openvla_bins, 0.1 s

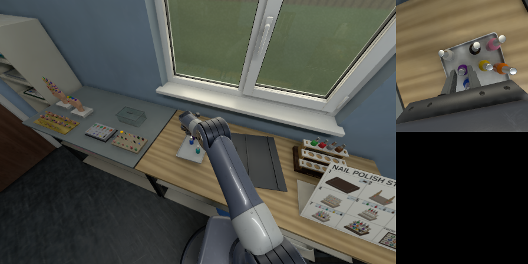R -36 11 983, 12 38 92, 93 27 -23, 27. Base. Camera 810, 0 -66 -75

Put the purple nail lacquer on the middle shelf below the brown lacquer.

128 128 128 128 128 128 20 128 128 128
